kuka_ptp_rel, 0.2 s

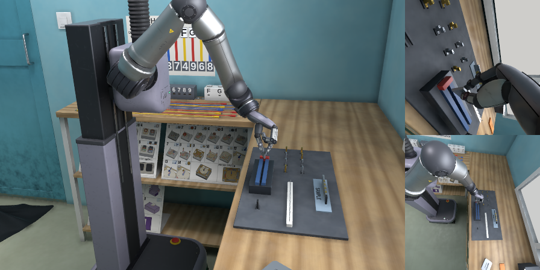R joints 140 6 24 124 -113 -48 103, 470 -115 81, 2 -42 -91, 100 4 0, 0, tips 14 33 104, 18 45 105, 6 37 63, -8 34 56. Torso joints 683. Base. Camera 565 -1156 537, -25 90 -37, 97 26 -3

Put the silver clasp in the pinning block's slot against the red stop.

PTP_REL {A1 0.02, A2 0.00, A3 -0.03, A4 0.03, A5 -0.05, A6 0.03, A7 0.05}
